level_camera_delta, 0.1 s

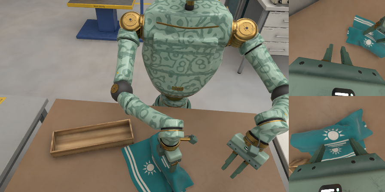R 94 754 388, 2 100 0, 33 0 -94, 80. L 291 667 304, -43 84 -32, -60 -1 80, 25. Base. Camera 1627, 0 71 70, 100 0 0

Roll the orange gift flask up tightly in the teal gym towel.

R506502508500503500500 L500500500
